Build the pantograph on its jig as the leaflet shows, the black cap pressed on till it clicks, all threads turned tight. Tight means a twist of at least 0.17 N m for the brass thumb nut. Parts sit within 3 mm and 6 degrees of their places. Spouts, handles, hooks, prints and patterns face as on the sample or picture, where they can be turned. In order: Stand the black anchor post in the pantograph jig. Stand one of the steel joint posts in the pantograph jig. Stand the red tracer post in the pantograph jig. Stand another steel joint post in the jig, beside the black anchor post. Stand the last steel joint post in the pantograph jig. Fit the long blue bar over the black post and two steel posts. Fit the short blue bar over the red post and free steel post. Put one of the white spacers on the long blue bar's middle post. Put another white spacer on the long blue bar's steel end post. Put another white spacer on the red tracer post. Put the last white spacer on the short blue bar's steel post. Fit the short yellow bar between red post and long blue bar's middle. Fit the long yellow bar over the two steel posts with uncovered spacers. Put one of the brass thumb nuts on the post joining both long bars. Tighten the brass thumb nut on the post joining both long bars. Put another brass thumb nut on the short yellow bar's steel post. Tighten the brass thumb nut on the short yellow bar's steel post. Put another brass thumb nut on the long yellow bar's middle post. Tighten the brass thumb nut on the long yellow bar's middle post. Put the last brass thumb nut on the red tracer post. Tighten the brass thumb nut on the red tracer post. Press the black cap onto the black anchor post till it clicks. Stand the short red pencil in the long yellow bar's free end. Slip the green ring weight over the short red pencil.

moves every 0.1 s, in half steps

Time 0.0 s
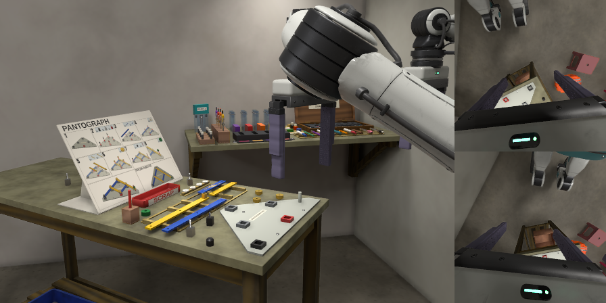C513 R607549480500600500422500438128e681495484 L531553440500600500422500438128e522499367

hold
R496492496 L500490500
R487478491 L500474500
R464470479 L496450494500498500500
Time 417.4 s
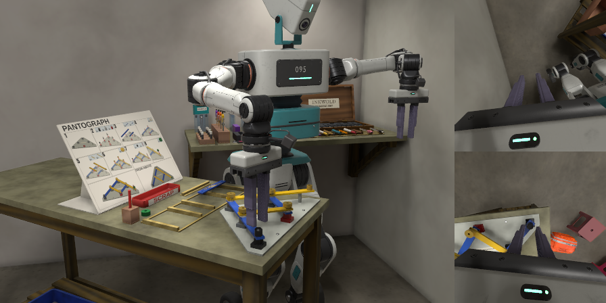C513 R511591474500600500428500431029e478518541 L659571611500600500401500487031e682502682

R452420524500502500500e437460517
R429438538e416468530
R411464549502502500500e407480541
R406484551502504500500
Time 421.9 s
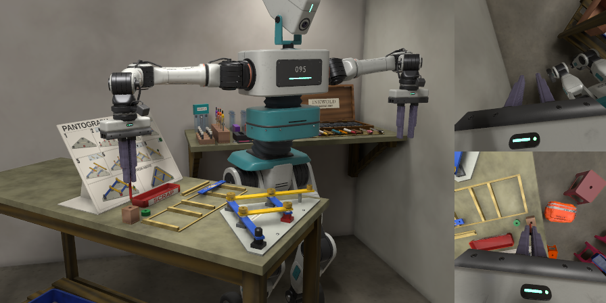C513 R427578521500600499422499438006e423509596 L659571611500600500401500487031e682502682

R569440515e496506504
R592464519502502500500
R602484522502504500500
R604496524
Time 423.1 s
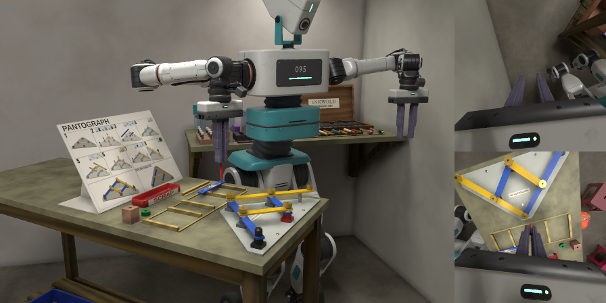C513 R493571535499600499418499443006e430510579 L659571611500600500401500487031e682502682

R604500522
R604498524502504498500e555498426 Le500502500
R604498524e565496427
R604498522500502500500e573496426
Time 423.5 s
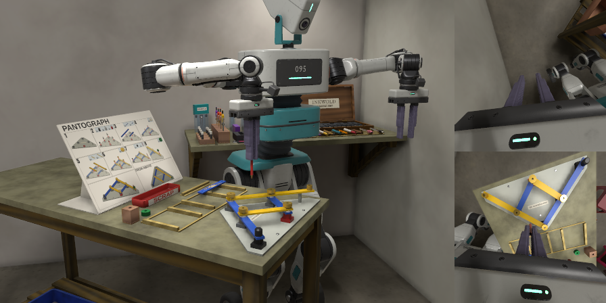C513 R516571540500600500417500444006e442510562 L659571611500600500401500487031e682502682

R604500524500502500500
R604500524500504498500
R604500524500504498500
R604502522
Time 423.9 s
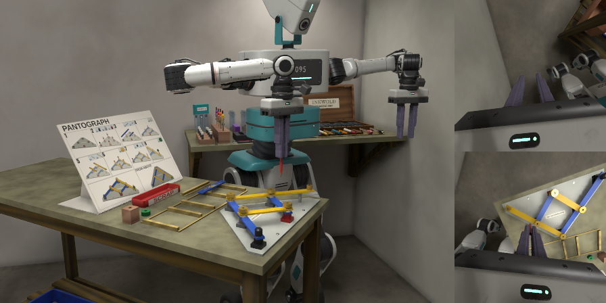C513 R536570545499600500416499446006e461510547 L659571611500600500401500487031e682503682

R602504522500502498500
R594510521500504498500e590498469
R582516518e579500478
R551524510e549506488
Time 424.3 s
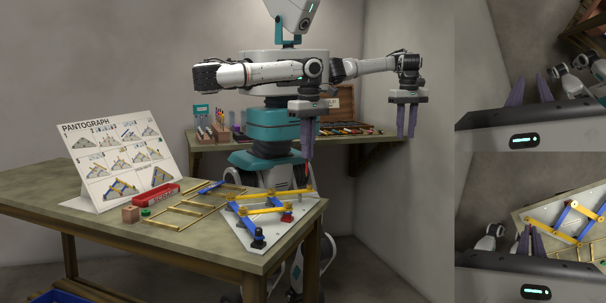C513 R558573550499600500415499448006e482510539 L659571611500600500401500487031e682502682

R520528504
R504518500
hold
hold
hold
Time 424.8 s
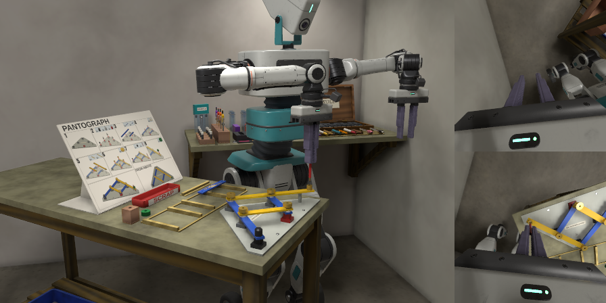C513 R559576550500600500415500448006e485512539 L659571611500600500401500487031e682503682

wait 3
R500504500
R498508502
R498510502
R500510500
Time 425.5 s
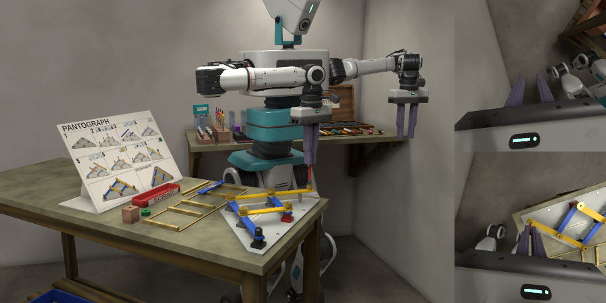C513 R559578550500600500415500448006e484513539 L659571611500600500401500487031e682503682

R500512498
R500512500
R500510500
R500510500
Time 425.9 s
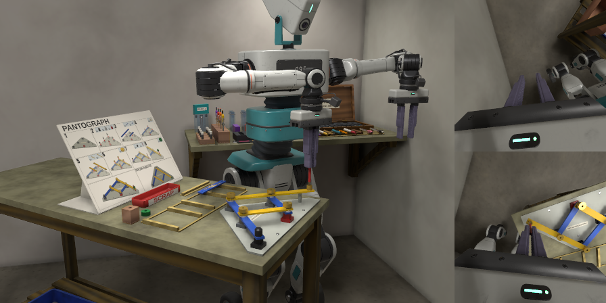C513 R559580550500600500415500448006e484514539 L659571611500600500401500487031e682503682

R500512500
R500512500
R500512500
R500516500
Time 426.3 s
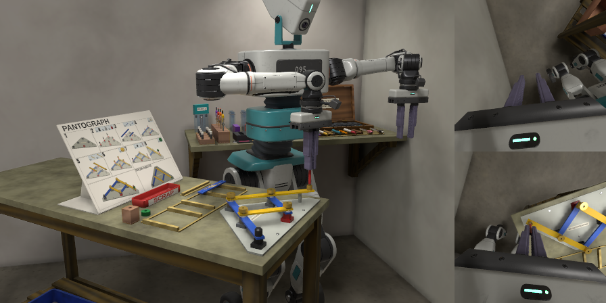C513 R559582550500600500415500448006e484515539 L659571611500600500401500487031e682503682

R500518500
R500518500
R500516500
R500516500
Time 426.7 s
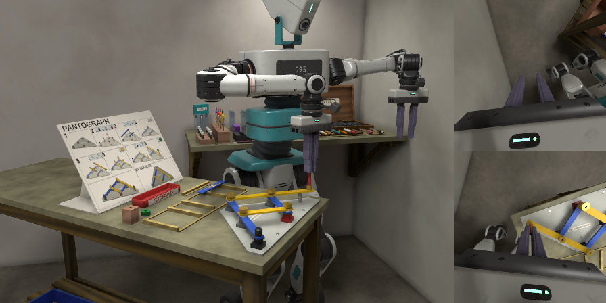C513 R559584550500600500415500448006e484516539 L659571611500600500401500487031e682503682

R500516500
R500518500
R500518500
R500518500
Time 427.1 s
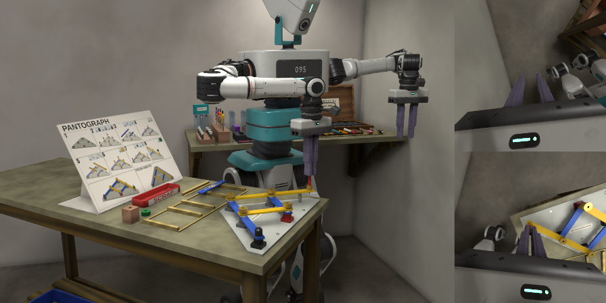C513 R559587550500600500415500448006e484517539 L659571611500600500401500487031e682503682

R500516500
R500516500
R500518500
R498518500
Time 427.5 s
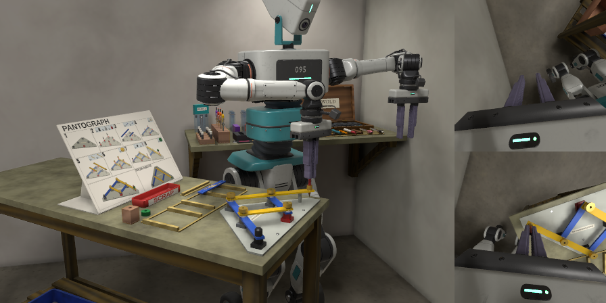C513 R559589550500600500415500448006e484518539 L659571611500600500401500487031e682503682

R498516500
R500516500
R500518500
R500518500
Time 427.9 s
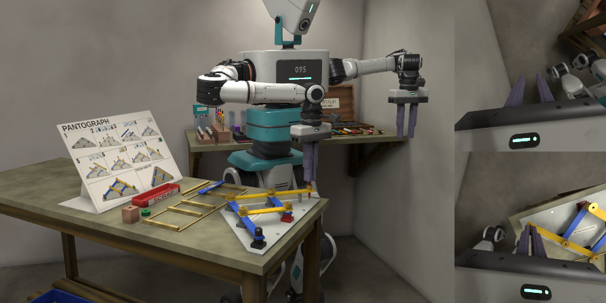C513 R559591550500600500415500448006e484519539 L659571611500600500401500487031e682503682

R500514500
R500510500
hold
R500500500
hold
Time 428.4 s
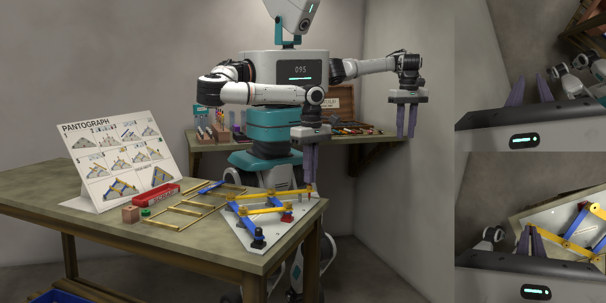C513 R559592550500600500415500448006e484520539 L659571611500600500401500487031e682503682

hold
hold
hold
hold
R500500500500500500511
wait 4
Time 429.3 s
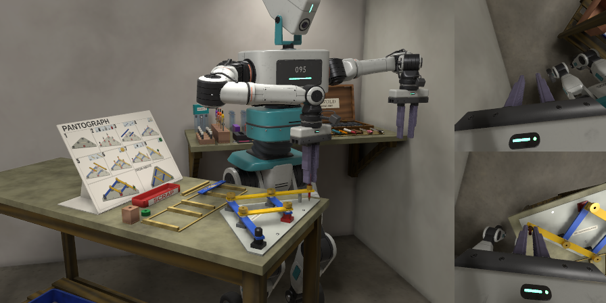C513 R559592550500600500415500448017e484520539 L659571611500600500401500487031e682503682

hold
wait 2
R498482500
R496460500
R486438497
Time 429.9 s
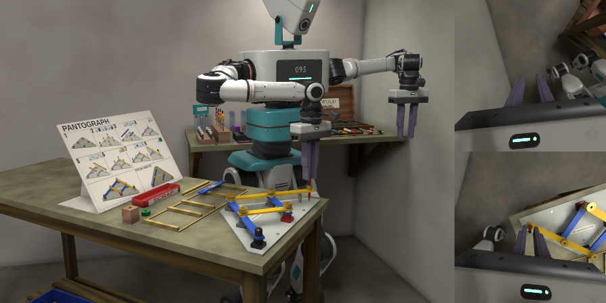C513 R558588550500600500415500448017e484518539 L659571611500600500401500487031e682503682

R465426495502502500503
R435438491
R407462487500502500505
R393482486500504502500
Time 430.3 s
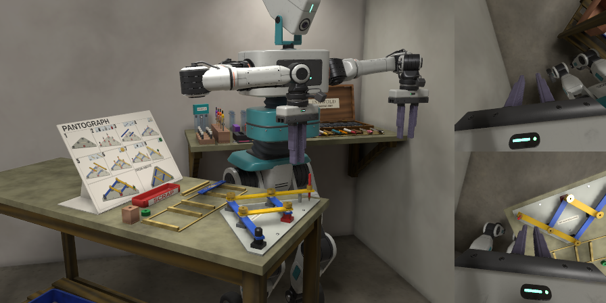C513 R548576549501600500414501449018e470512543 L659571611500600500401500487031e682503682

R391494486500504502500
R388500484500504502500
R388500484500504502504
R388500484
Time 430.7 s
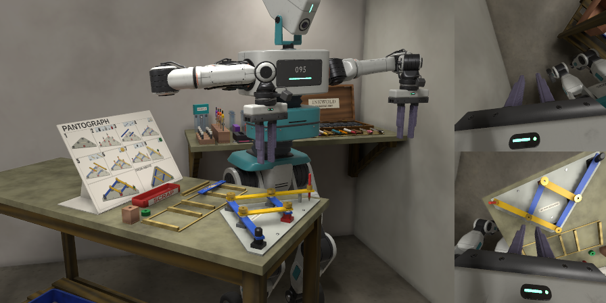C513 R521575545501600500412500452026e447512557 L659571611500600500401500487031e682503682

R390502484502502502500
R391502486502504500500
R388500484500504500505
R388500484500504502500
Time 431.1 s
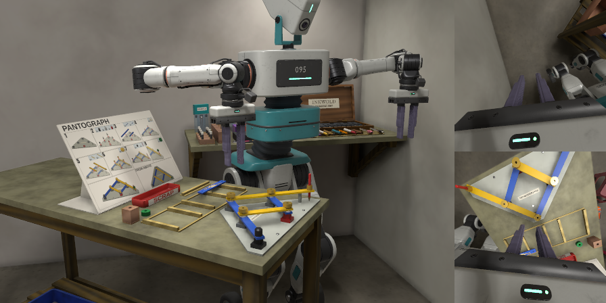C513 R497575542501600500411501454031e430511578 L659571611500600500401500487031e682503682

R390502484500504502500
R390500484500504502500e468500577
R388500484500504502504e477502568
R388500484e483502561
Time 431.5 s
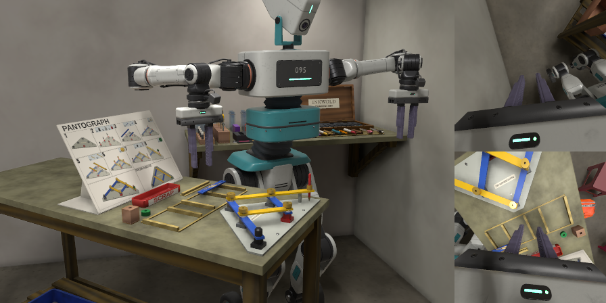C513 R476575539501600501410501456036e423510595 L659571611500600500401500487031e682503682

R390502484498502502500e488502551
R390506484498504502500
R392512484500504502504
R399530486
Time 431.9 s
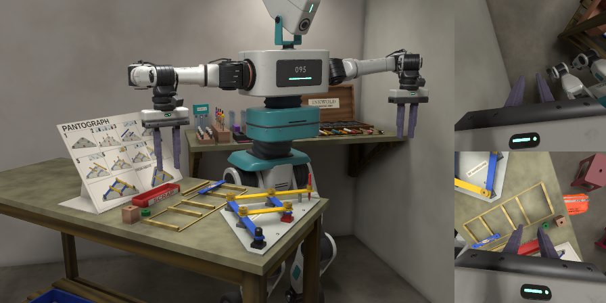C513 R448576535501600501409501459039e421510605 L659571611500600500401500487031e682503682

R411552487500502500500
R433574491e498504504
R460584495498502502500e500506496
R482572495e501504488
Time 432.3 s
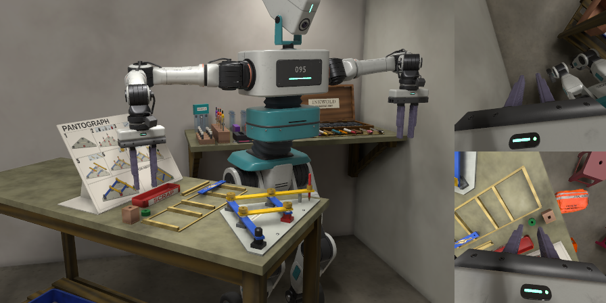C513 R434588533501600501408502460039e421510606 L659571611500600500401500487031e682503682

R494550498
R500524500
R502508500
hold
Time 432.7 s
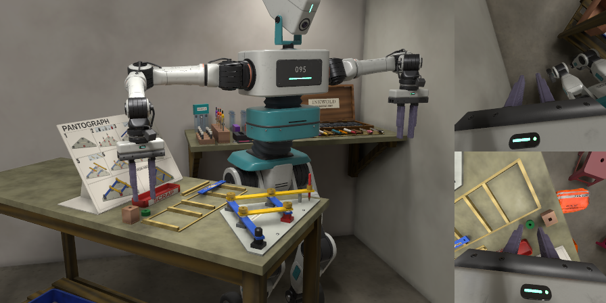C513 R433598533500600501408500460039e421510604 L659571611500600500401500487031e682503682

hold
hold
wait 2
R502512498
R502526498
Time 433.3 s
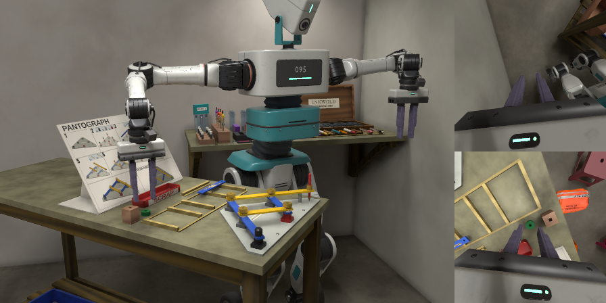C513 R433598533500600500408500460039e421510604 L659571611500600500401500487031e682503682

R502536498
R500540498
R500536500
R500530500
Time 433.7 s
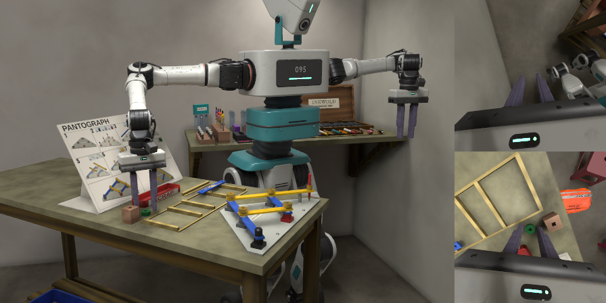C513 R433607533500600501408500460039e422510601 L659571611500600500401500487031e682503682

R500516500
hold
hold
R500500500498500500461
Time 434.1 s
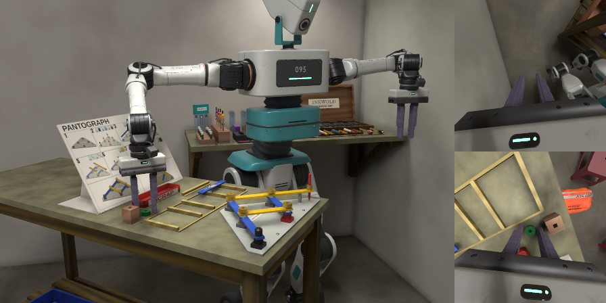C513 R433609533500600500408500460039e422510600 L659571611500600500401500487031e682503682

hold
hold
hold
hold
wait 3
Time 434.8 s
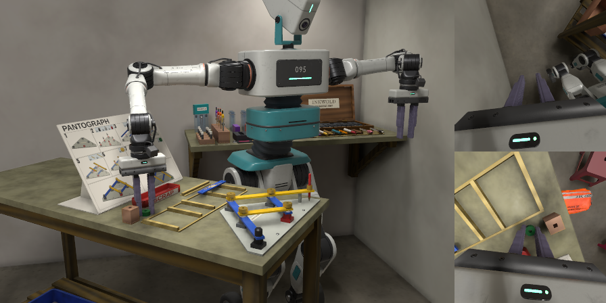C513 R433609533500600500408500460025e422510600 L659571611500600500401500487031e682503682

R500484500
R500464500
R502438500e496502522
R506416500e498504524
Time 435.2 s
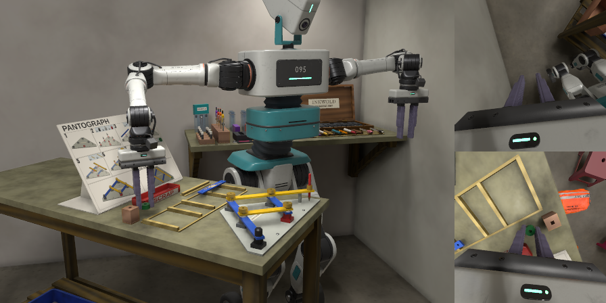C513 R433601533500600499408500460025e421510603 L659571611500600500401500487031e682503682

R516406503e498502522
R533408506
R557422508502502500500
R579440510502504500500
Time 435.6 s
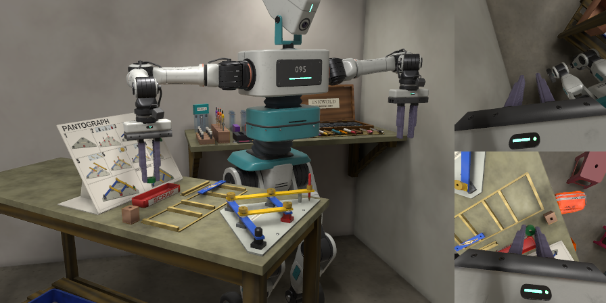C513 R440582534500600499408500461025e421510607 L659571611500600500401500487031e682503682

R595464513502504500500
R602484516502504498500e504506472
R604496516500504498500
R603500514500504498500
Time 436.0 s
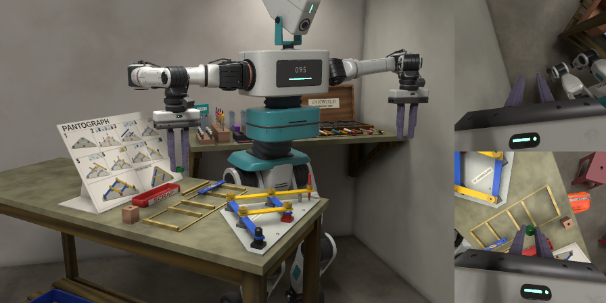C513 R462577537500600500407500464025e422510601 L659571611500600500401500487031e682503682

R605500514
R603500514502504500500
R604500516500506500500
R604500516500504498500
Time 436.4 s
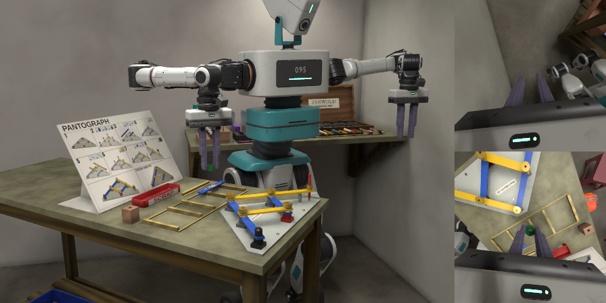C513 R485577540499600500406499467025e426510587 L659571611500600500401500487031e682503682

R603498514500504498500
R603498514
R604500516500504498500e557504411
R603500514500506498500e568500415
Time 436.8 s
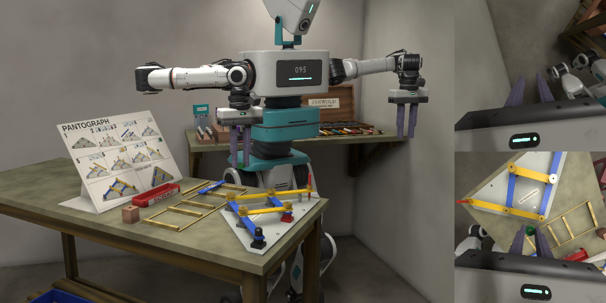C513 R504577543499600500405499468025e437512568 L659571611500600500401500487031e682503682

R603500514e576500418
R604500516502504500500e586502421
R604498516500504498500e589502431
R603500514500504498500e596500439
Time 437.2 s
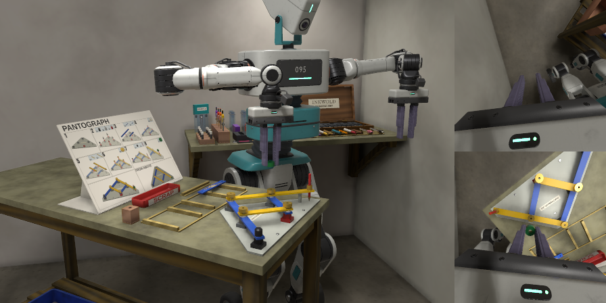C513 R530577547499600500404499472025e455512551 L659571611500600500401500487031e682503682

R603502514500504498500
R603504514500504498500
R595510515500504498500
R579516514
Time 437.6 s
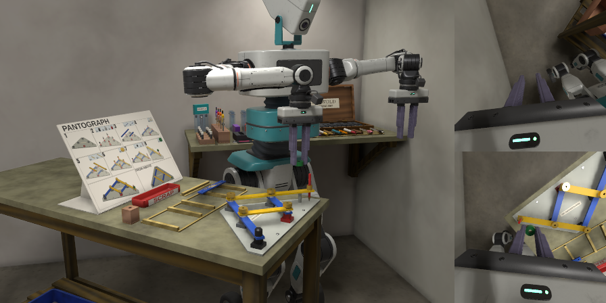C513 R550577549500600500403500475025e478513541 L659571611500600500401500487031e682503682

R549524508500502498500
R520528500
R502518500
R500506500
